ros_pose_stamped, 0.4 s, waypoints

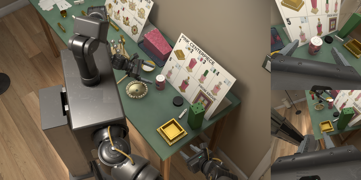R 373 -170 271, -26 78 -57, 95 31 0, 45. L 366 396 115, 84 -35 -42, -38 -93 2, 110. Base. Camera 91 -679 1565, 9 56 -82, 97 -24 -6
right_pose: {position: {x: 0.3730, y: -0.1700, z: 0.2711}, orientation: {x: -0.518, y: -0.717, z: -0.275, w: 0.377}}
right_gripper: {position: 0.0447}
left_pose: {position: {x: 0.3656, y: 0.3957, z: 0.1154}, orientation: {x: 0.829, y: -0.156, z: 0.525, w: 0.111}}
left_gripper: {position: 0.1099}
base: {forward: 0.0000, left: 0.0000, turn_left: 0.000}

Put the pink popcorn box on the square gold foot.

right_pose: {position: {x: 0.3738, y: -0.1703, z: 0.2708}, orientation: {x: -0.518, y: -0.717, z: -0.275, w: 0.377}}
left_pose: {position: {x: 0.3737, y: 0.4384, z: 0.1498}, orientation: {x: 0.890, y: 0.002, z: 0.423, w: 0.171}}
base: {forward: 0.0000, left: 0.0001, turn_left: 0.000}
